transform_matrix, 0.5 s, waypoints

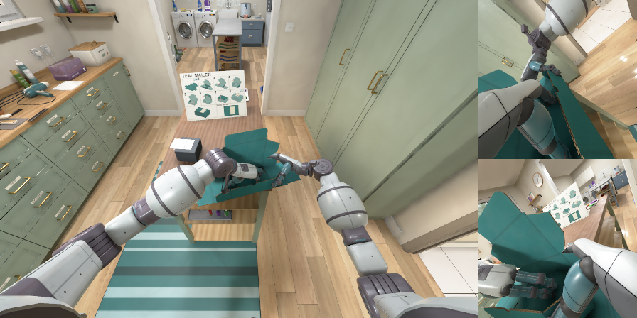R 636 -132 892, -26 88 -40, 96 29 1, 119, tips 22 -25 144, 30 141 146, 6 143 146. L 596 -27 869, 29 7 -95, -28 96 -1, 119, tips 21 13 152, 27 -128 154, 6 -129 155. Base. Head 0 47. Camera 106 0 1547, 68 0 -73, 0 -100 0
right matrix: -0.126 0.957 -0.261 0.636 0.384 0.290 0.877 -0.132 0.915 0.011 -0.404 0.892; gripper: 0.119; thumb: 0.022 -0.025 0.144; index: 0.030 0.141 0.146; middle: 0.006 0.143 0.146
left matrix: -0.916 -0.279 0.289 0.596 -0.270 0.960 0.074 -0.027 -0.298 -0.010 -0.955 0.869; gripper: 0.119; thumb: 0.021 0.013 0.152; index: 0.027 -0.128 0.154; middle: 0.006 -0.129 0.155
base: 0.000 0.000 0.000
head: 0.001 0.821

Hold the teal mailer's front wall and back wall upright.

right matrix: -0.104 0.958 -0.268 0.643 0.377 0.288 0.881 -0.129 0.920 -0.009 -0.391 0.891; thumb: 0.021 -0.018 0.147; index: 0.030 0.138 0.148; middle: 0.006 0.142 0.146
left matrix: -0.920 -0.277 0.275 0.596 -0.259 0.961 0.102 -0.025 -0.293 0.023 -0.956 0.858; thumb: 0.021 0.012 0.152; index: 0.030 -0.129 0.154; middle: 0.006 -0.130 0.155
